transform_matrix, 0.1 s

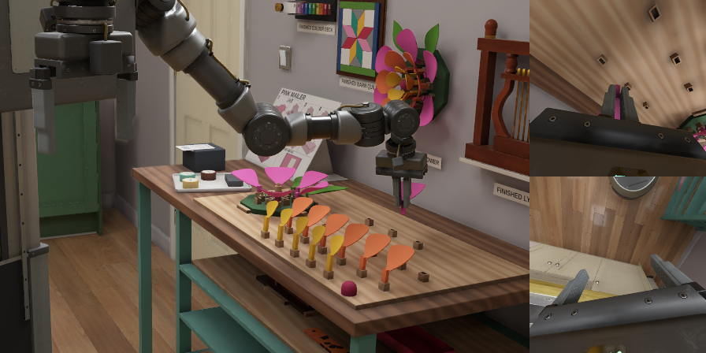R 505 -278 1261, 0 0 -100, 0 100 0, 110. L 439 739 958, 0 21 -98, -99 -16 -3, 9. Base. Camera 1203 -893 1432, -57 79 -23, 81 59 2
right matrix: -1.000 0.000 -0.001 0.505 0.000 1.000 0.000 -0.278 0.001 0.000 -1.000 1.261; gripper: 0.110
left matrix: 0.159 -0.987 -0.002 0.439 -0.965 -0.156 0.211 0.739 -0.209 -0.031 -0.977 0.958; gripper: 0.009
base: 0.000 0.000 0.000

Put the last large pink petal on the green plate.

right matrix: -1.000 0.000 0.000 0.505 0.000 1.000 0.001 -0.278 0.000 0.001 -1.000 1.260
left matrix: 0.316 -0.948 -0.033 0.415 -0.923 -0.316 0.218 0.741 -0.217 -0.039 -0.975 0.963
